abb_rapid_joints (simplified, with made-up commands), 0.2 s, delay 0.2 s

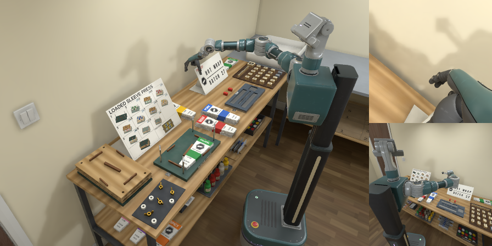R joints 87 60 -92 63 -103 50 -157, 675 -467 176, 0 0 -100, 97 -26 0, 95, tips 15 -8 124, 24 101 125, 6 102 125, -10 40 66, -22 39 59. Torso joints 714. Base. Camera 308 1207 1062, 20 -76 -61, -97 -25 0
MoveAbsJ [86.6,59.9,-91.9,63.0,-103.4,50.0,-156.5], v10, fine, tool0;
g_MoveTo 94.7;
Set_thumb [15.5,-8.2,124.2];
Set_index [24.1,101.3,125.3];
Set_middle [6.1,101.6,125.1];
Set_ring [-9.7,40.3,66.3];
Set_little [-21.6,39.0,59.5];
Set_torso [713.6];
Set_base [0.0,0.0,0.0];

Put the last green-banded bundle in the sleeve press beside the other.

MoveAbsJ [86.4,60.0,-91.8,62.9,-103.3,49.9,-156.7], v150, fine, tool0;
g_MoveTo 95.2;
Set_thumb [15.5,-8.2,124.3];
Set_middle [6.0,101.7,125.0];
Set_ring [-9.7,39.8,66.5];
Set_little [-21.5,39.0,59.5];
Set_base [-13.0,-35.3,-0.1];
